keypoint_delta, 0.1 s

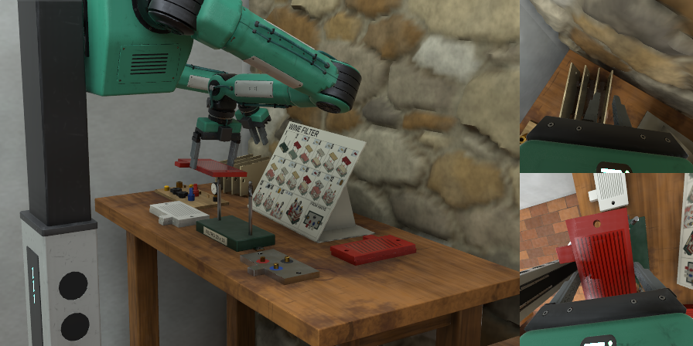R -124 421 2044, -18 98 10, 85 10 52, 99. L 5 459 2625, 28 89 36, 79 0 -61, 24. Base. Camera 1457, 0 21 98, 100 0 0

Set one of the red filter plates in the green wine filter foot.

R526504518509500504493499494 L500500500 B500500500
